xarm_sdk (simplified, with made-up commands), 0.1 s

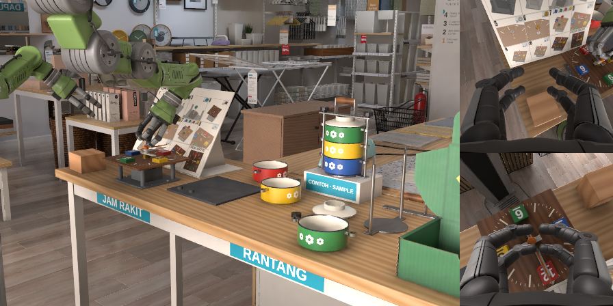R 527 -18 119, -46 37 -81, 61 79 1, 6, tips 18 -11 130, 18 11 130, -18 12 131, -18 -8 131. L 569 235 205, 61 -46 -64, -60 -80 0, 40, tips 18 28 146, 18 -28 146, -18 -28 146, -18 28 146. Base. Camera -736 -1157 462, 82 53 -22, 54 -84 0
right.set_servo_cartesian([527.2, -17.9, 119.4, 179.0, -36.2, 143.3])
right.set_gripper_position(43)
right.move_thumb(18.4, -11.1, 130.2)
right.move_index(18.4, 11.3, 130.5)
right.move_middle(-18.4, 11.5, 130.5)
right.move_ring(-18.4, -7.8, 130.8)
left.set_servo_cartesian([568.9, 234.5, 204.5, 179.6, -49.9, -36.9])
left.set_gripper_position(269)
left.move_thumb(18.5, 27.9, 146.3)
left.move_index(18.4, -28.0, 146.5)
left.move_middle(-18.4, -27.8, 146.4)
left.move_ring(-18.4, 27.9, 146.4)
base.move(0.0, 0.0, 0.0)

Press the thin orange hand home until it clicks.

right.set_servo_cartesian([516.3, -15.7, 125.7, 179.5, -37.7, 142.9])
right.set_gripper_position(44)
right.move_index(18.4, 11.4, 130.4)
right.move_middle(-18.4, 11.2, 130.4)
right.move_ring(-18.4, -17.8, 135.8)
left.set_servo_cartesian([568.4, 234.8, 204.3, 179.7, -49.9, -36.9])
left.set_gripper_position(270)
left.move_thumb(18.5, 28.4, 146.0)
left.move_index(18.4, -28.1, 146.4)
left.move_middle(-18.4, -27.9, 146.3)
left.move_ring(-18.4, 27.8, 146.2)
base.move(0.1, 0.0, 0.0)
